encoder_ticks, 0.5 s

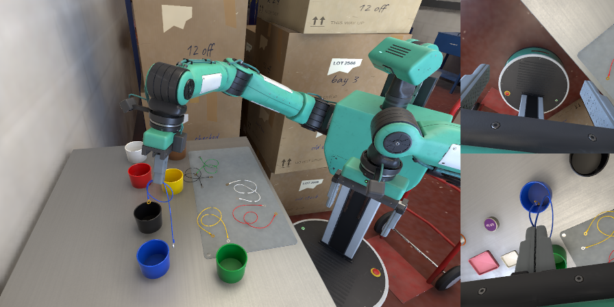R joints 120 28 -109 53 107 -90 80, 779 -300 265, 25 -1 -97, -81 -54 -20, 0. L joints 122 26 -96 97 -61 95 -110, 531 67 222, 0 0 -100, 0 -100 0, 110. Torso joints 504. Camera 1026 105 641, -64 -53 -56, -66 75 4
3417,2370,811,2656,3268,1028,2955,0,3433,2345,952,3149,1353,3124,800,110,504

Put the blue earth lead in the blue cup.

3383,2293,810,2514,3258,1044,2928,0,3433,2345,952,3150,1354,3124,800,110,505
